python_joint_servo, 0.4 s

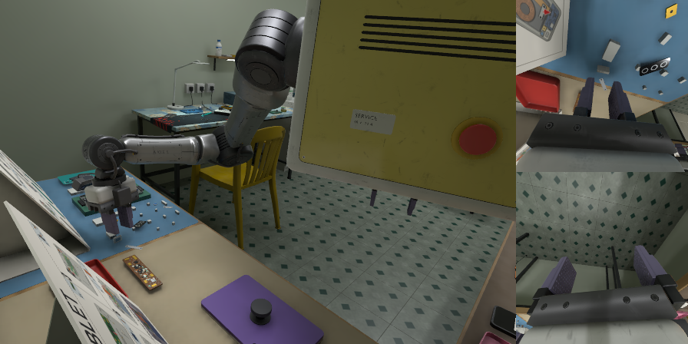R joints 81 18 -116 99 -104 64 -94, 447 -35 908, 0 0 -100, 0 -100 0, 94. L joints 44 24 128 117 -58 -100 -74, -28 545 900, -3 -20 -98, 99 -17 0, 26. Torso joints 445. Base. Camera -499 28 1310, 87 34 -37, 40 -91 9
right.servo_j([1.411, 0.307, -2.019, 1.720, -1.819, 1.113, -1.635])
right.gripper.move(0.094)
left.servo_j([0.767, 0.419, 2.235, 2.042, -1.016, -1.754, -1.292])
left.gripper.move(0.026)
torso.move(0.445)
base.move(0.000, 0.000, 0.000)

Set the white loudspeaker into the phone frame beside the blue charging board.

left.servo_j([0.757, 0.406, 2.239, 2.052, -1.013, -1.758, -1.328])
